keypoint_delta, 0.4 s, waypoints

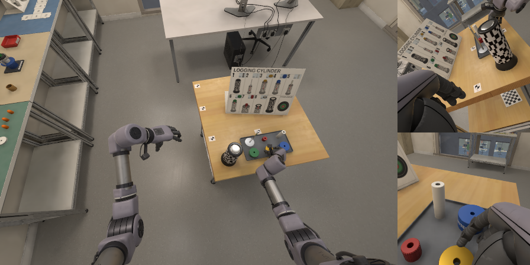R 428 888 283, -15 87 47, 98 7 18, 25, tips 13 18 124, 23 73 125, 5 44 65, -12 41 57, -27 39 53. L -145 698 253, 0 100 0, -87 0 -49, 96, tips 15 12 123, 26 -105 124, 5 -106 125, -16 -106 122, -40 -102 103. Base. Head -11 66. Camera 1802, 0 91 41, 100 0 0

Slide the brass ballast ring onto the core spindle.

R501403507498500491466498496t504523495i498477494m500501498r500500500l500501498 L500500500t500500500i500500500m500500500 B500500500
